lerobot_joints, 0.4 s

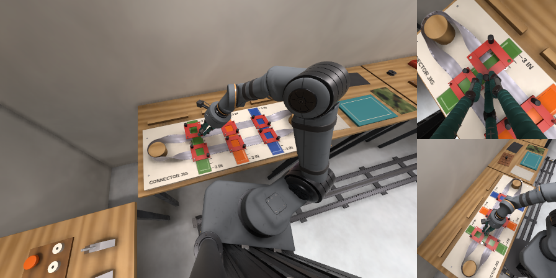R joints 54 -99 25 110 27 33 76, 407 246 71, 5 44 -90, 92 32 21, 18. Torso joints 670. Base. Camera 7 174 671, 52 5 -86, 9 -100 0
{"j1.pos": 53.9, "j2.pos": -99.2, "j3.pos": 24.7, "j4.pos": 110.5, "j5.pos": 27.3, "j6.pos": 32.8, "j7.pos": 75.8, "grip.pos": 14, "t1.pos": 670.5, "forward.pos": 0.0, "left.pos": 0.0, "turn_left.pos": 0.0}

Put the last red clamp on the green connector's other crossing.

{"j1.pos": 56.2, "j2.pos": -100.9, "j3.pos": 26.7, "j4.pos": 111.8, "j5.pos": 31.8, "j6.pos": 30.3, "j7.pos": 71.7, "grip.pos": 0, "t1.pos": 670.5, "forward.pos": 0.0, "left.pos": 0.0, "turn_left.pos": 0.0}
